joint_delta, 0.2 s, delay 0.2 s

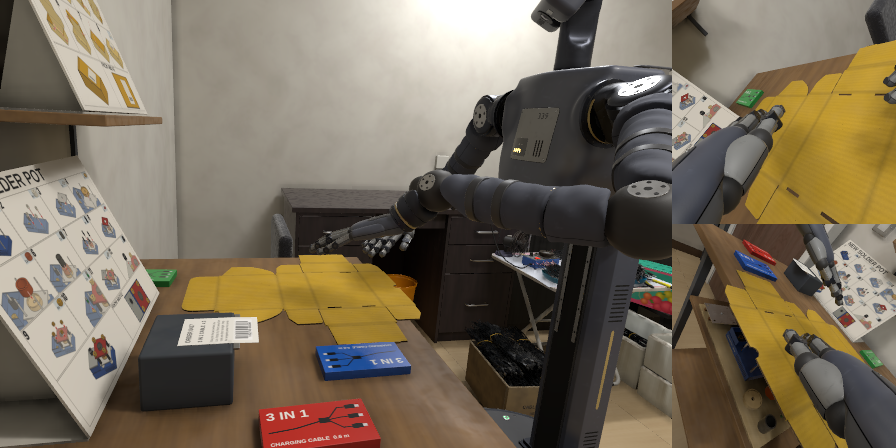R joints -3 48 -35 135 22 -51 18, 366 -119 809, 15 13 -98, 75 62 20, 30, tips 55 104 74, 27 144 97, 4 154 102, -18 145 97, -39 121 88. L joints 55 45 -76 115 35 -51 42, 514 74 857, 12 -10 -99, -81 57 -16, 29, tips 55 -104 74, 27 -144 96, 5 -153 102, -18 -145 97, -39 -120 89. Torso joints 681. Base. Camera 758 859 1133, -23 -95 -22, -97 22 5

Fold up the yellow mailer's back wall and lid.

R491498497486493518496500t500500500i500499501m500500500r501499499l500502497 L466576433469514701389501i500501501r500500500l500497497 B500500500
